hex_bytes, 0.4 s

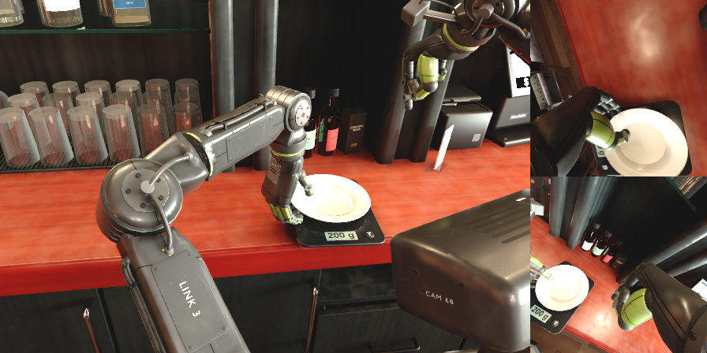R 262 269 654, -2 100 1, -18 -1 98, 0, tips 23 44 82, 18 48 124, 6 44 75, -10 40 67, -22 38 60. L 84 481 650, 60 74 31, 65 -67 35, 31, tips 15 -24 124, 21 -70 126, 4 -70 125, -13 -71 122, -27 -72 109. Camera 1628, 2 55 84, 100 -3 0

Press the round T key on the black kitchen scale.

95864FAC96F88A3596FFF8008008008008008008008008008008008008008008007E670C5BA7507FA7F8A1A7FF84E8007FC7C27FF8027B58008017AE7FE7FF7C1800
